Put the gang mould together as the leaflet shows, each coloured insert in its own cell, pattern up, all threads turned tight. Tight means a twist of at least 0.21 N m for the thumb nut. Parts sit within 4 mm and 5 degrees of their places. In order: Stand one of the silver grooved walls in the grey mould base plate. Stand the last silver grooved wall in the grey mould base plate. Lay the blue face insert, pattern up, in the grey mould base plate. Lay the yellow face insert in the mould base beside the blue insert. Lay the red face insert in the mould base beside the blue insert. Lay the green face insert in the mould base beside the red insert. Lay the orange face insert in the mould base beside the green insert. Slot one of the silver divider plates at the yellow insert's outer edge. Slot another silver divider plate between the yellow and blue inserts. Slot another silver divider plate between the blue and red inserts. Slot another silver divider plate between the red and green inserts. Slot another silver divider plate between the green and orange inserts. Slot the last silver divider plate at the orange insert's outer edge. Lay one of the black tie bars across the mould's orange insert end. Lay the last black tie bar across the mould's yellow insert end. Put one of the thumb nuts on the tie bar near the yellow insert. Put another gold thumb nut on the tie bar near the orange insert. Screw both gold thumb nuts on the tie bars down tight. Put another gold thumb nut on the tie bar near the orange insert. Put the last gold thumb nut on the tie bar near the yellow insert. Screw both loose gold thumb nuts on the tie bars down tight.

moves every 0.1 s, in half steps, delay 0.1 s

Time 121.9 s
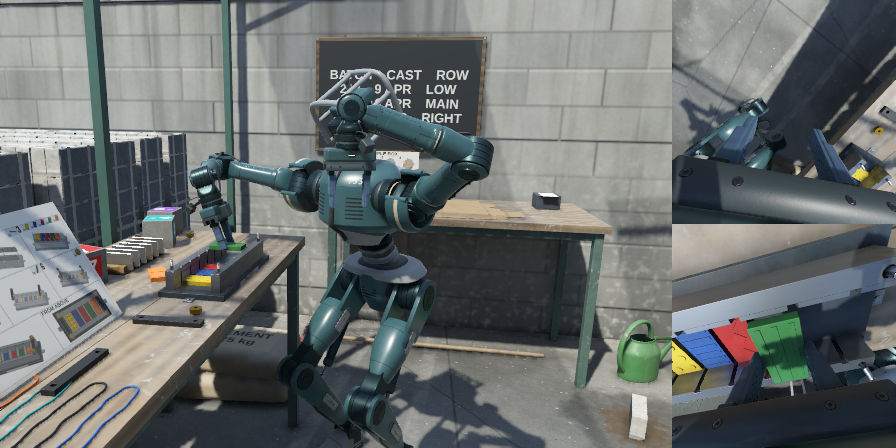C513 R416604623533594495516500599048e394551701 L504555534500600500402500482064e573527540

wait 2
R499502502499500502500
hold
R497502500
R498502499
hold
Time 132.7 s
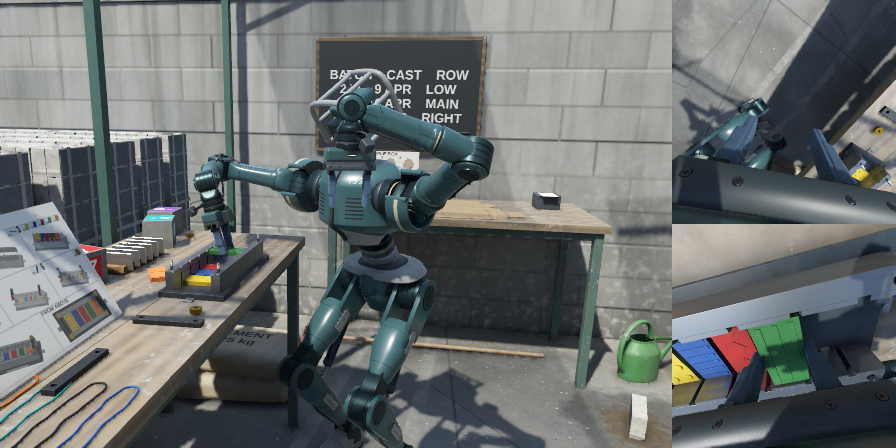C513 R416608623527596495516500599048e394553700 L504555534500600500402500482064e573527540

R500512500
R500512500
R500510500
R500510500
R500510500
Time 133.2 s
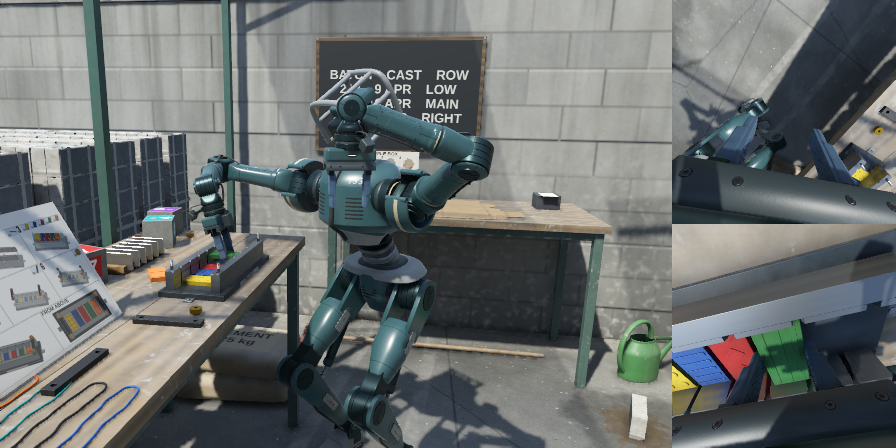C513 R416611623527596495516500599048e394554700 L504555534500600500402500482064e573527540

R500510500
R500510500
R500510500
R500510500
R500510500
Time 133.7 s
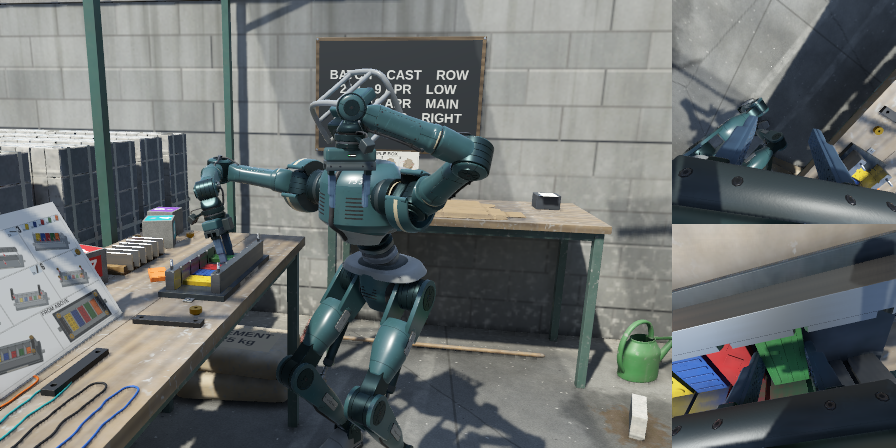C513 R416614623527596495516500599048e394554700 L504555534500600500402500482064e573527540

R500510500
R500512500
R500512500
R500510500
R500500500
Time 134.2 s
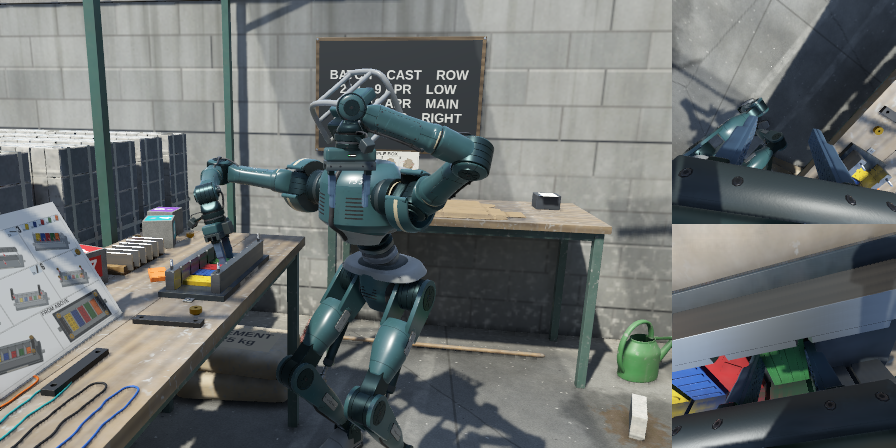C513 R416617623528596495515500599048e393555700 L504555534500600500402500482064e573527540

hold
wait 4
R500500500500500500510
R500500500500500500505
hold
hold
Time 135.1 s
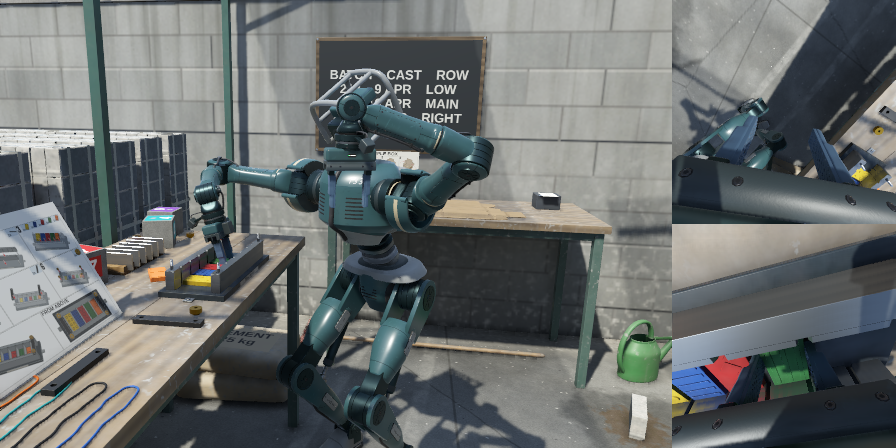C513 R416617623528596495516500599048e393555700 L504555534500600500402500482064e573527540

hold
hold
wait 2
R500496500496500502500
R500494500485500503500
R500492500474500505500
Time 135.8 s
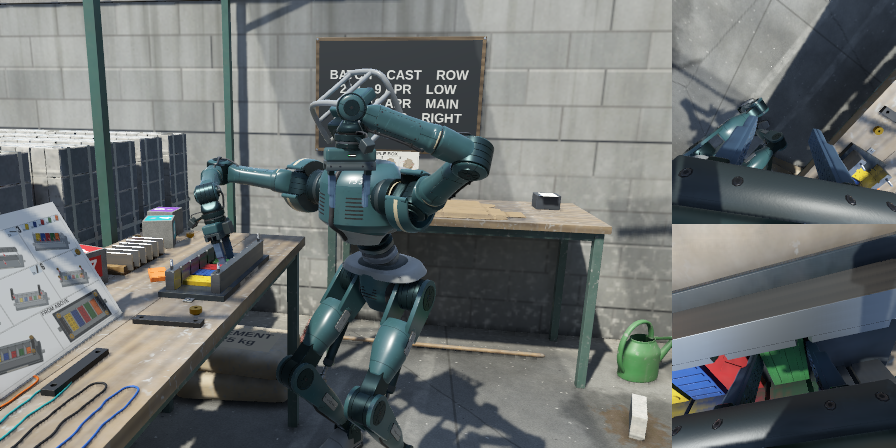C513 R416617623527596494516502599053e394555700 L504555534500600500402500482064e573527540

R502490501471500505500
R501492498476500504500
R501496493486500502500
R499500489
R497500490
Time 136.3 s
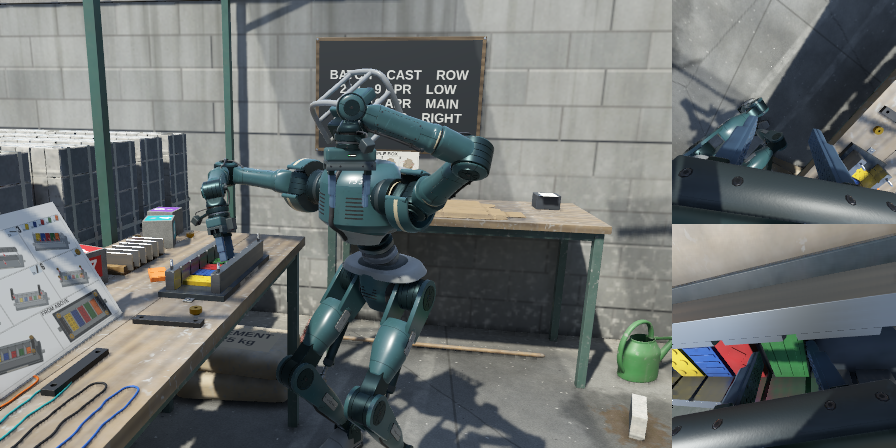C513 R416615622524594474515523596053e397558711 L504555534500600500402500482064e573527540

R498500493
hold
R500496500503500500500
R502488501504500498500
R502476501504500498500
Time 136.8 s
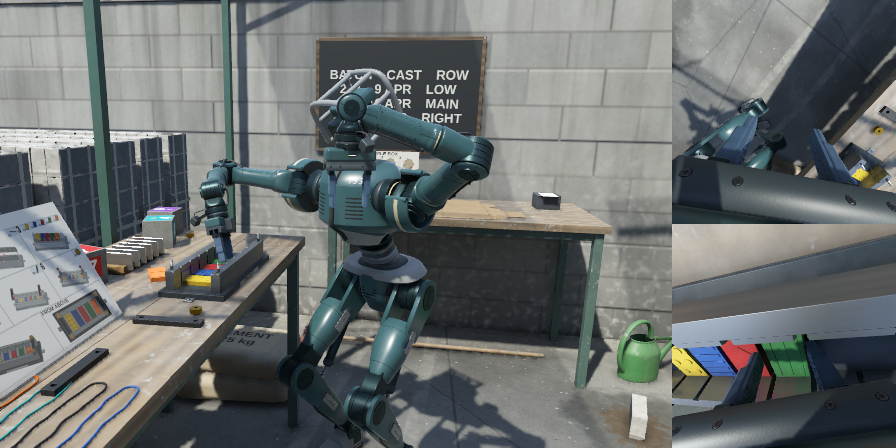C513 R416614621524594475515522596053e396558709 L504555534500600500402500482064e573527540

R499456502
R497438500502502501500
R494426498502506501500
R477426490505516504500
R442442477509536507500e495466471
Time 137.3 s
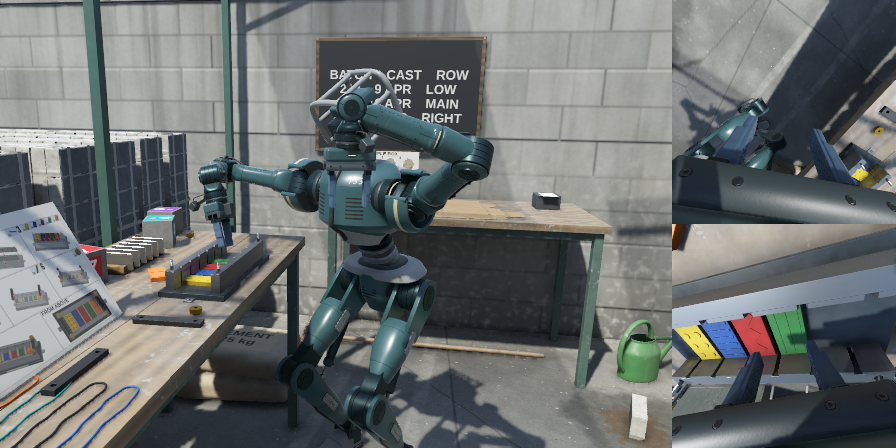C513 R414599621523594476519520596053e396553708 L504555534500600500402500482064e573527540

R413468468514552511500
R400496463517562511500
R400514463519564508500
R399522464521564506500
R400524466521564506500
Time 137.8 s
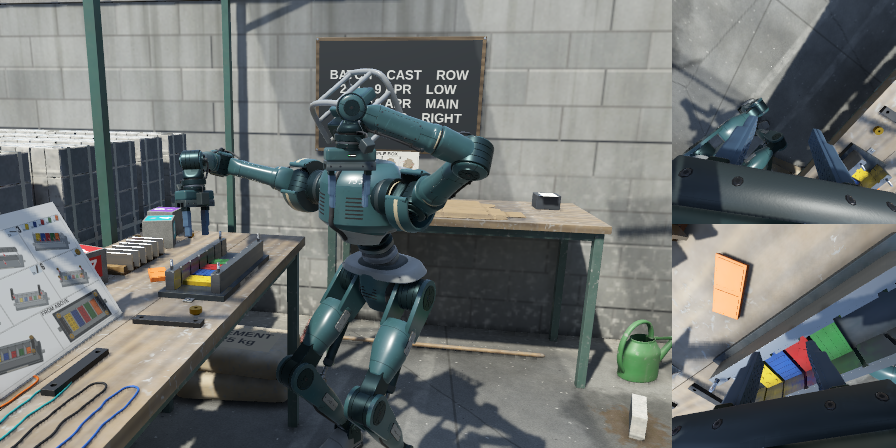C513 R393594612506598483559510580053e394547697 L504555534500600500402500482064e574527540

R406524468520560503500e497486419
R422528473517552501500
R446532481513536500500
R470532490507520501500
R488518496502508501500
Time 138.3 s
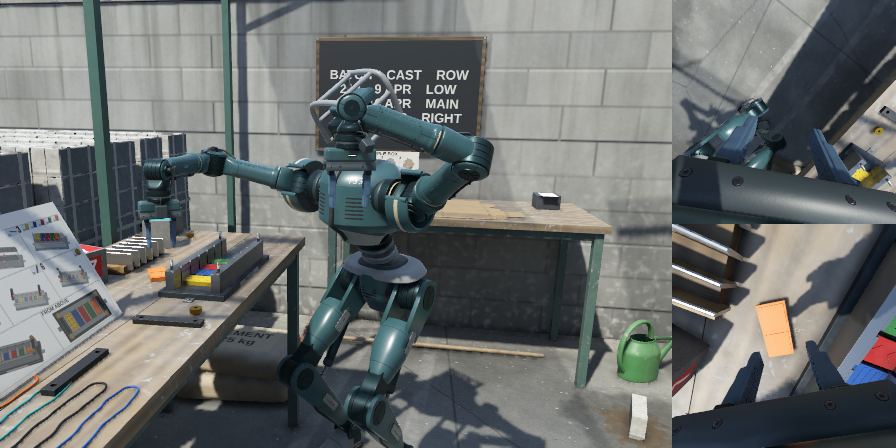C513 R370601605500600499590500543053e393546677 L504555534500600500402500482064e574527540

hold
hold
R496524499500498500509
R493548499500496500500
R494562501
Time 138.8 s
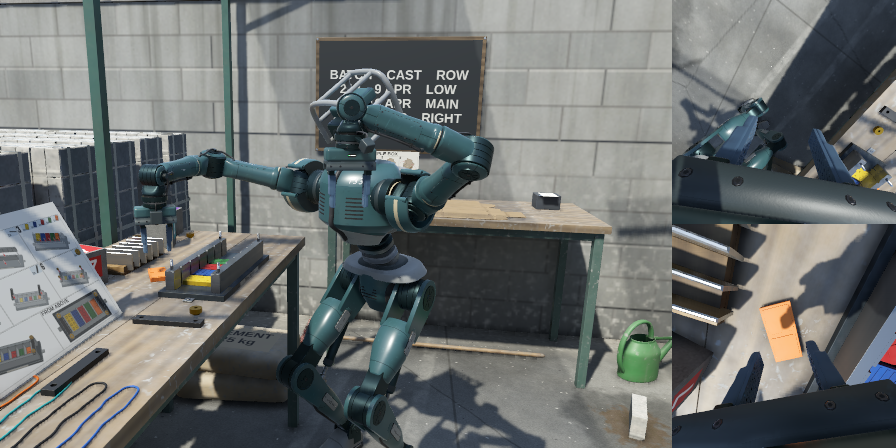C513 R369605604500600500592500540056e393547675 L504555534500600500402500482064e573527540

R497562500
R500550500
R500536500
R500526500
R500522500
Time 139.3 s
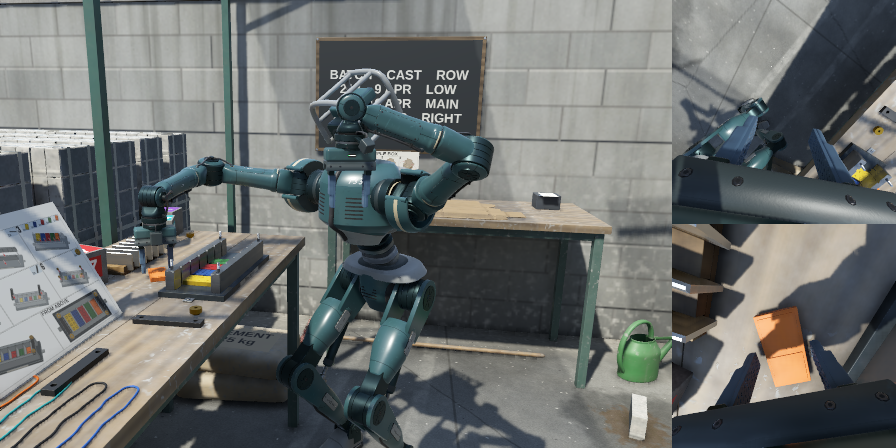C513 R368619604500600500591500541062e392553675 L504555534500600500402500482064e573527540

R500512500
hold
R500500500
hold
R500500500500500500460
R500500500500500500460
R500500500500500500460
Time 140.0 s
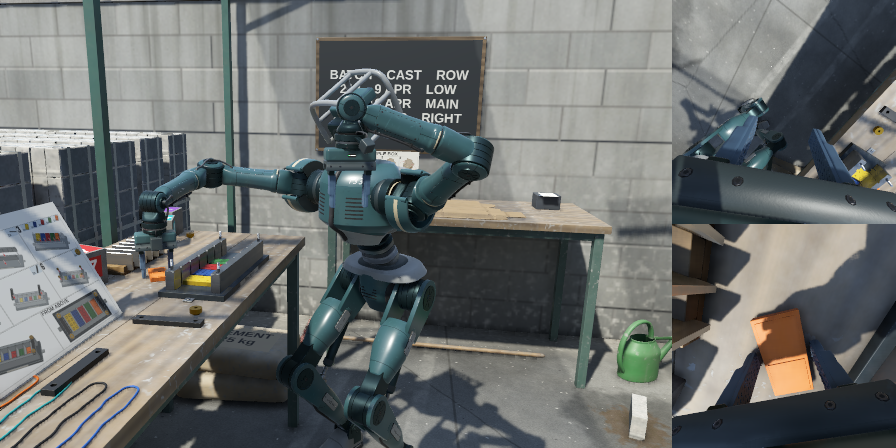C513 R368622604500600500591500541056e392554674 L504555534500600500402500482064e573527540

R500500500500500500460
R500500500500500500490
R500500500500500500490
R500494500500500500490
R502470501
R506440502500498500500
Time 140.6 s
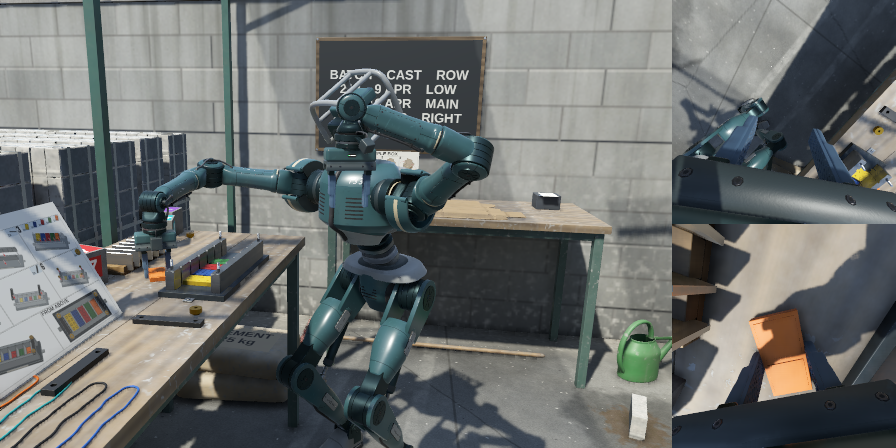C513 R368622604500600500591500541048e392554674 L504555534500600500402500482064e573527540

R514416508500492500500
R527408518500484500500e506458525
R542414530500474500500
R561426539501466498500
R572446548501460498500
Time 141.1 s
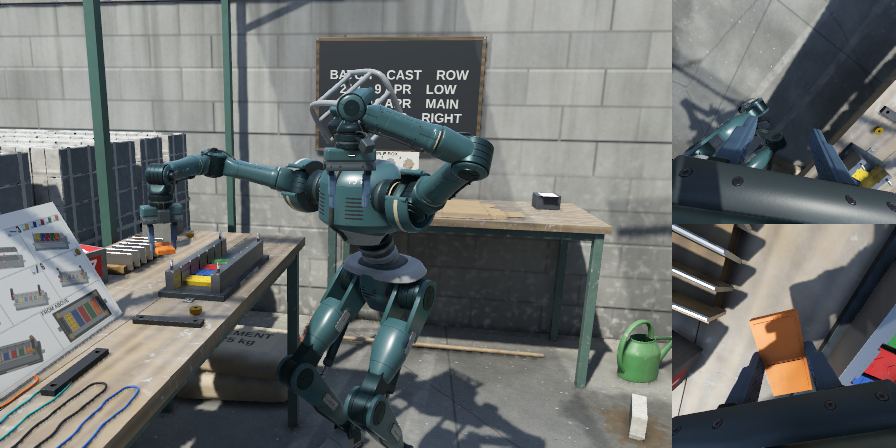C513 R374601608499600500586501551048e393545681 L504555534500600500402500482064e573527540

R581466553501454498500
R587484557501450498500
R589494559500450500500
R587504557501450498500
R588512556501450498500e510510549
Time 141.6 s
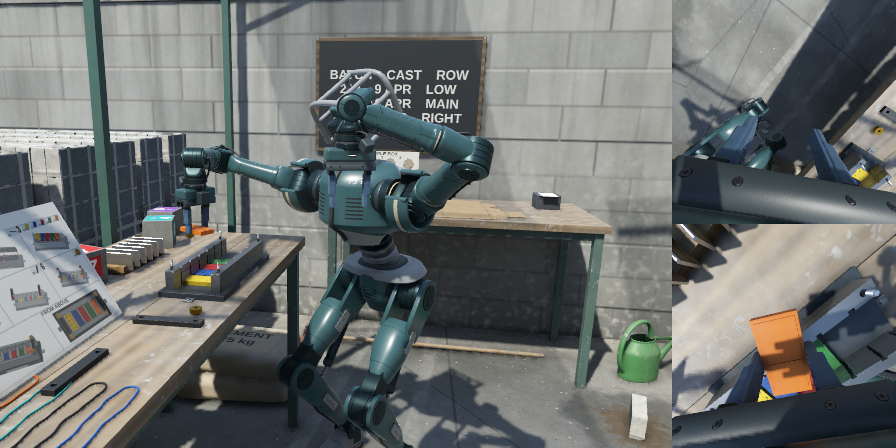C513 R396592622499600500557501582048e395545698 L504555534500600500402500482064e573527540

R587522555501452498500
R578530550501456498500
R555540537501468498500
R532542520501482498500
R514526508
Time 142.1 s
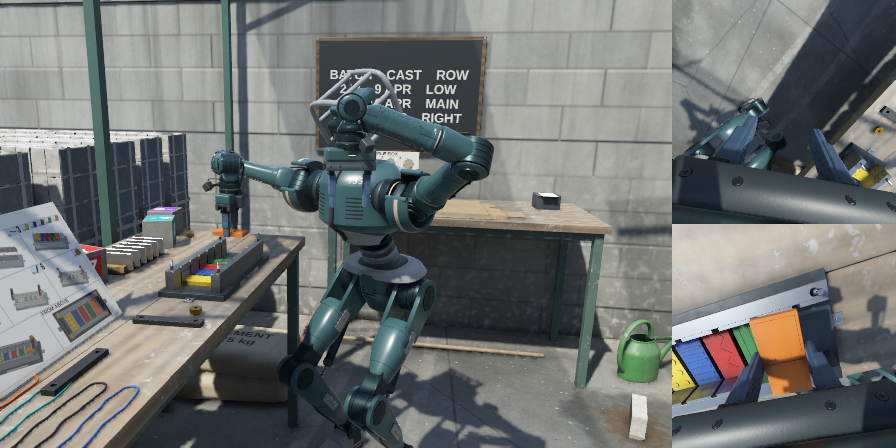C513 R417599636499600500519500598048e397550709 L504555534500600500402500482064e573527540

R503508502
hold
hold
R498502499
R500508500500498500500
R501510498
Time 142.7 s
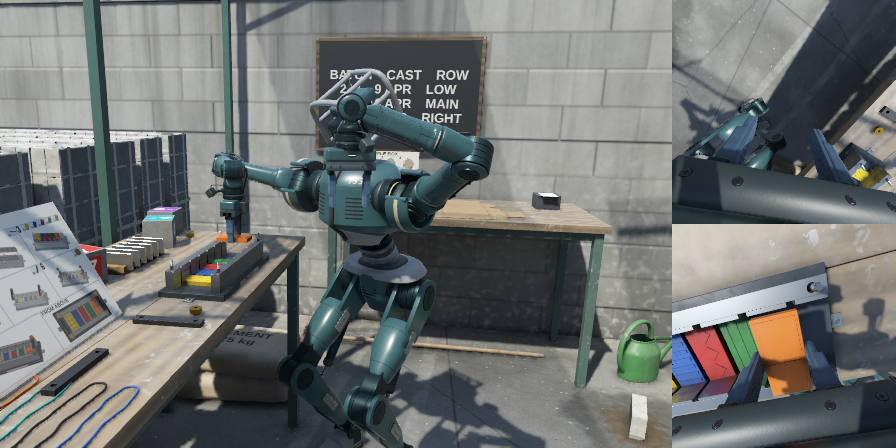C513 R418603637500600500516500599048e397551709 L504555534500600500402500482064e573527540

R501510498
R500510500
R499512502
R500512500
R500500500
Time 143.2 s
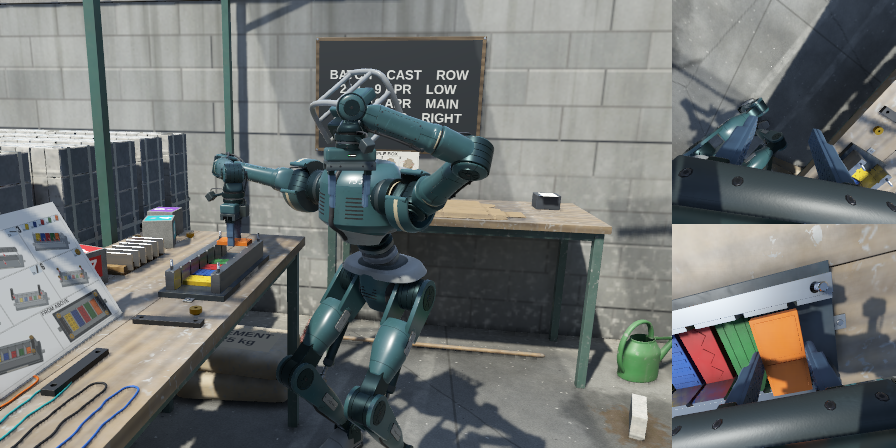C513 R418605637501600500515500599048e397552709 L504555534500600500402500482064e573527540

R500498500
hold
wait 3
R500500500
R499502502
hold
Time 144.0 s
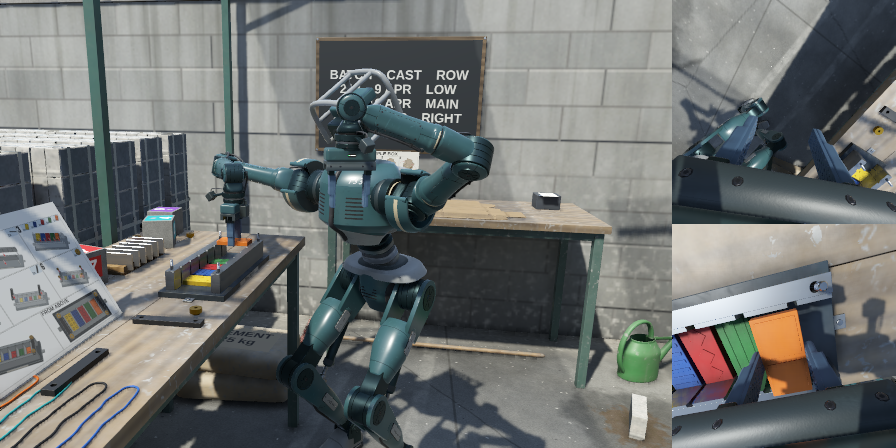C513 R418605637500600500515500599048e397552709 L504555534500600500402500482064e573527540

R500502500
hold
hold
R500496500
R500490500
R500490500
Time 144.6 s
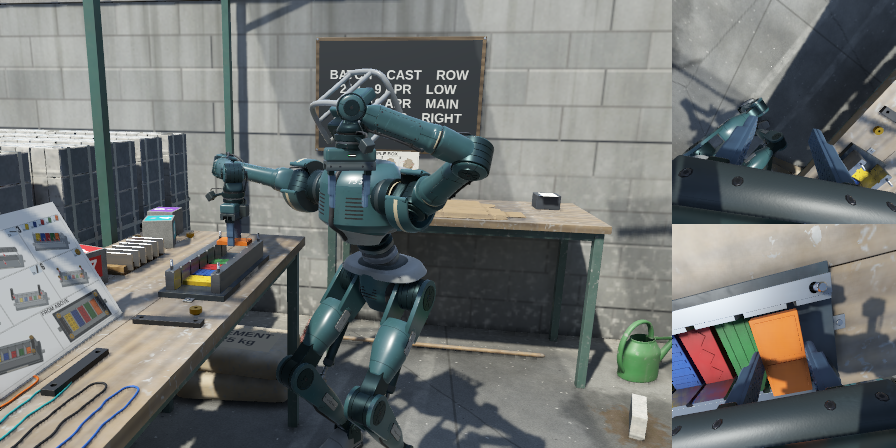C513 R418604637500600500515500599048e397552709 L504555534500600500402500482064e573527540

hold
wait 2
R498502499500498500500
R498506499499498502500
R498510499
R499510502
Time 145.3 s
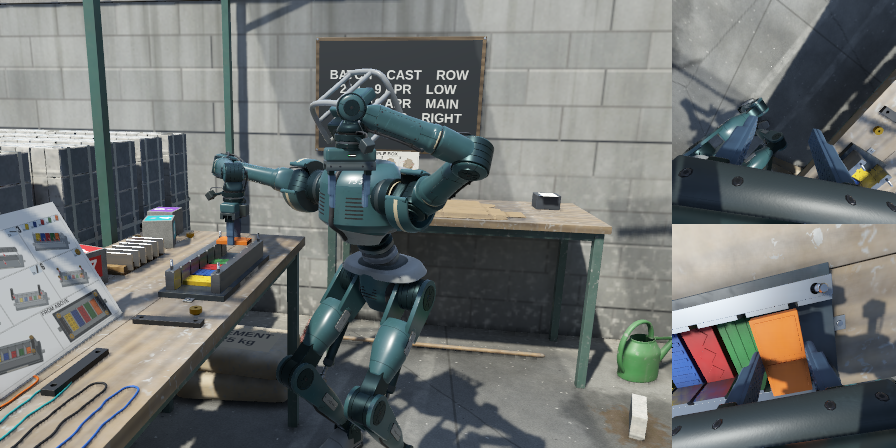C513 R418605637499600500514500599048e397552709 L504555534500600500402500482064e573527540

R499510502
R500512500
R500512500
R500510500
R500510500
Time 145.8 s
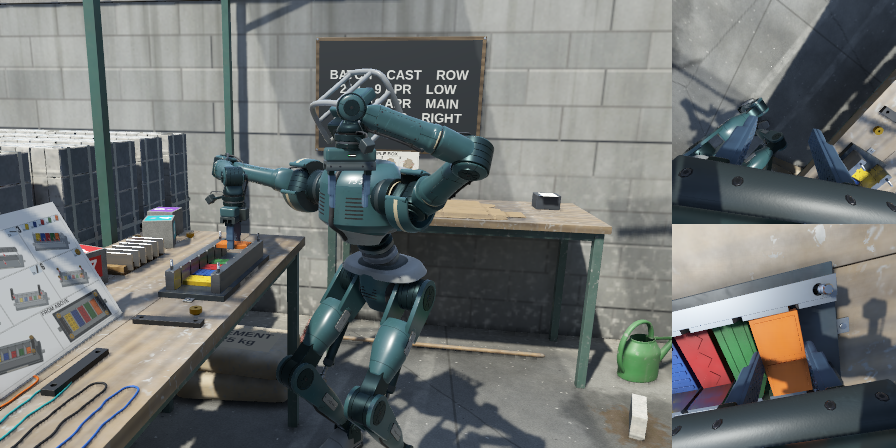C513 R418608637499600500514500599048e397553709 L504555534500600500402500482064e573527540

R500510500
R500510500
R500510500
R500510500
R500510500
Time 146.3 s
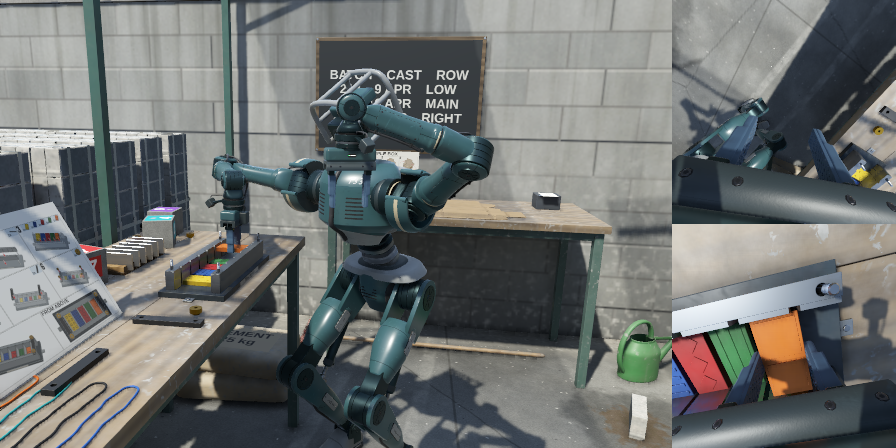C513 R418611637499600500514500599048e397554709 L504555534500600500402500482064e573527540

R500510500
R500510500
R500512500
R500512500
R500510500
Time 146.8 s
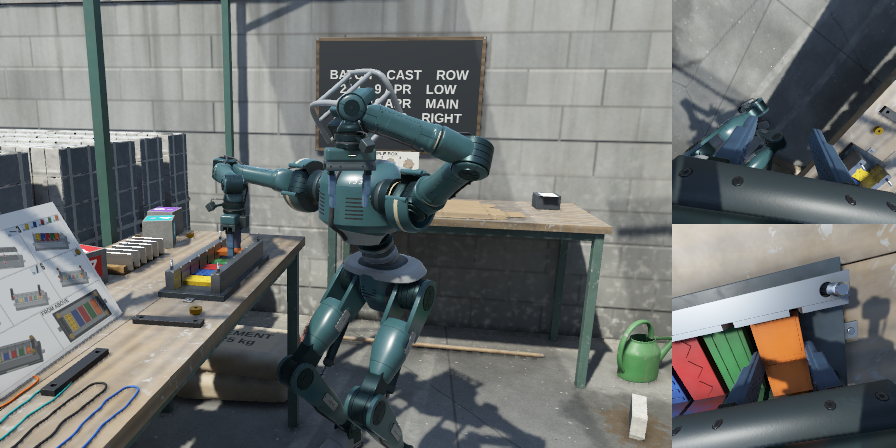C513 R418614637499600500514500599048e396555709 L504555534500600500402500482064e573527540

R500510500
R500510500
R500510500
R500510500
R500510500
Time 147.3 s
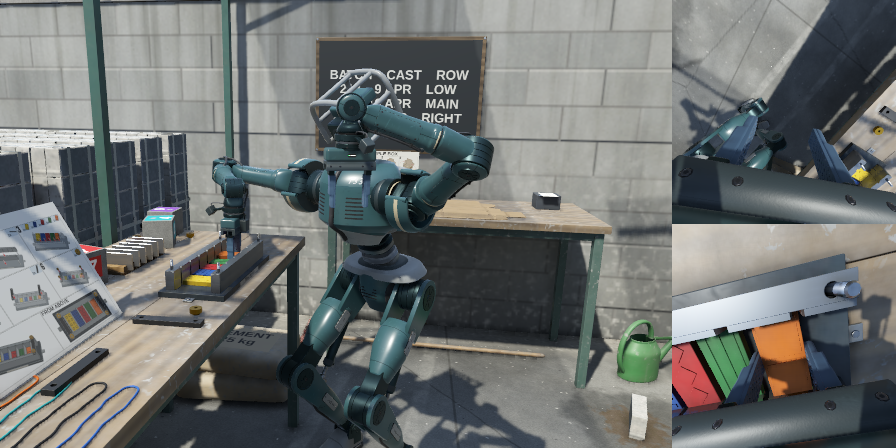C513 R418617637499600500514500599048e396556709 L504555534500600500402500482064e573527540

R500510500
R500510500
R500510500
R500500500
hold
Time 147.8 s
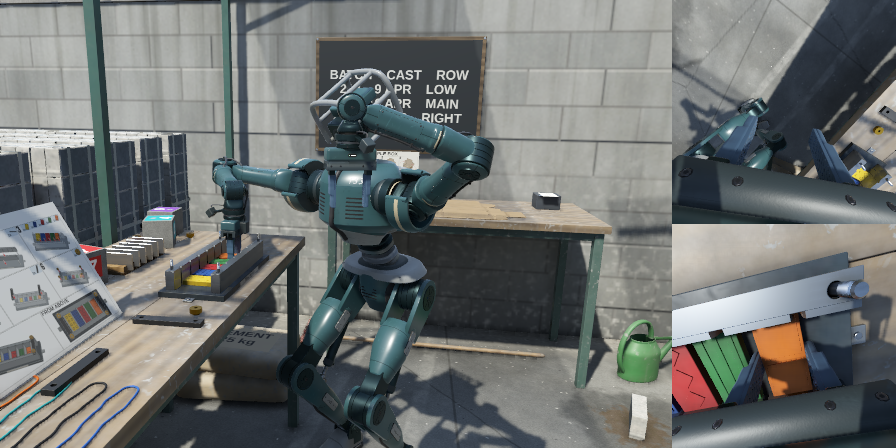C513 R418618637499600500514500599048e396556709 L504555534500600500402500482064e573527540

hold
hold
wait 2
R500500500500500500510
R500500500500500500505
hold
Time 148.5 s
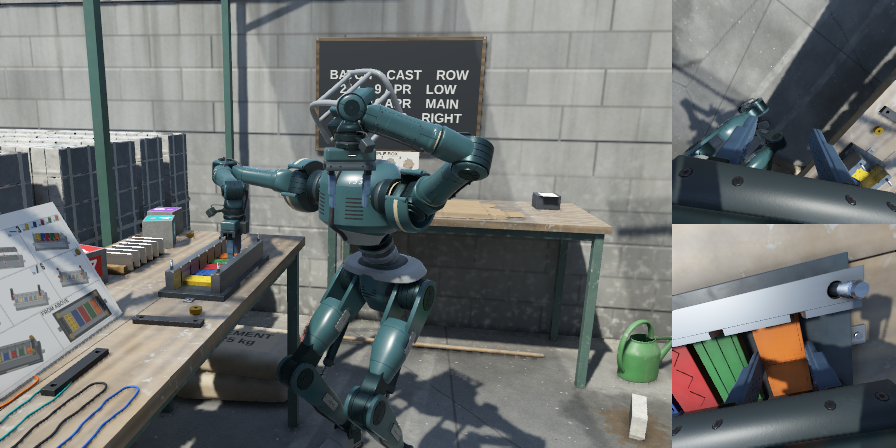C513 R418618637499600500514500599052e396556709 L504555534500600500402500482064e573527540

hold
hold
hold
R500496500497500498500
R501492498487500490500
R503490500479500484500
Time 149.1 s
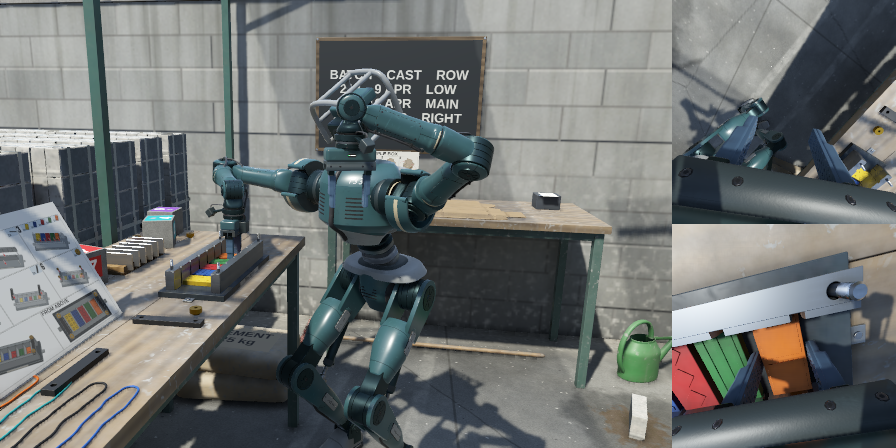C513 R418617637501600498514502599053e396557710 L504555534500600500402500482064e573527540

R502490501476498482500
R502492501476496482500
R502492501478496480500
R501494498482498484500
R501498493
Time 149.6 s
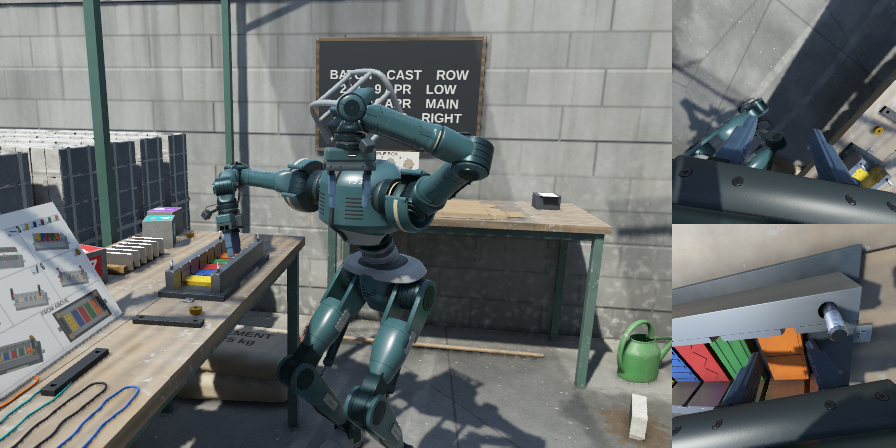C513 R418615637519595477514521597053e404562724 L504555534500600500402500482064e573527540

R499500489
R499500489
R499500492
R500500497
R500496500
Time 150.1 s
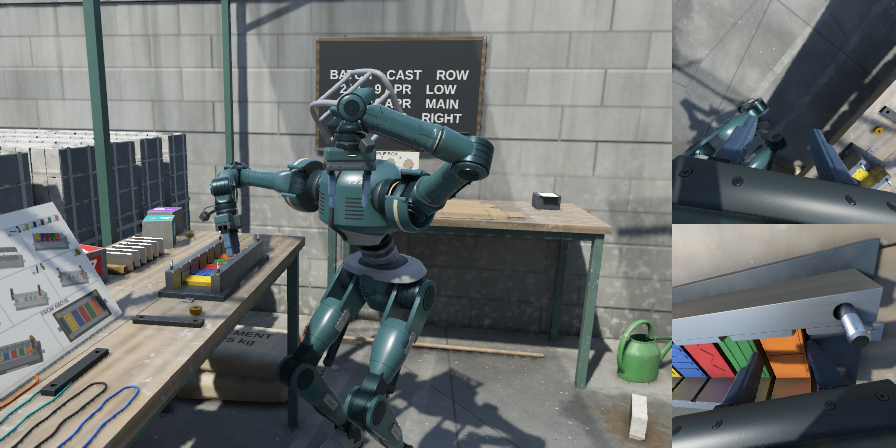C513 R418615635520595475515522596053e403562724 L504555534500600500402500482064e573527540

R500488503503498500500
R500474503506498499500
R500456500503500500500
R498440499
R496430499
